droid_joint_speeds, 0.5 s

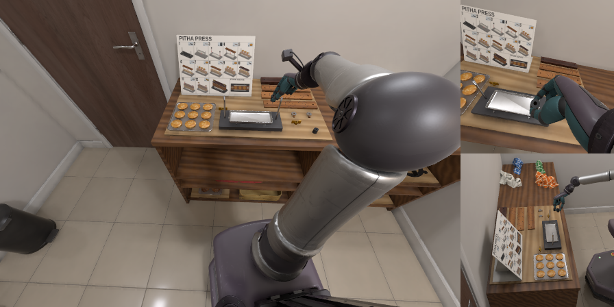R joints 42 12 15 95 34 41 -15, 564 -137 206, 18 42 -89, 92 -39 0, 7, tips 15 32 124, 15 62 125, 7 45 63, -10 42 56, -22 42 51. Torso joints 542. Base. Camera 15 140 600, 60 -10 -79, -17 -98 0

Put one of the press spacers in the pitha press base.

[-0.43, 0.22, 0.09, -0.26, -0.29, -0.07, 0.35, 1.00, 0.000, 0.000, 0.000, 0.000, 0.000, 0.000, 0.000, 0.000, 0.000, 0.000, 0.000, 0.000, 0.000, 0.000, 0.000, 0.000, 0.000, 0.000, 0.000]
